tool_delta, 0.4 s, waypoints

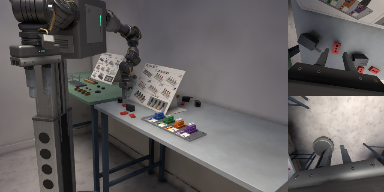R -268 161 622, 0 100 1, -58 0 -81, 28. L -113 446 1598, 0 100 1, 56 1 -83, 45. Base. Camera 503, 1 26 97, 100 -2 0

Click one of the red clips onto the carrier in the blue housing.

R500500500 L500501539499500501500 B500500500
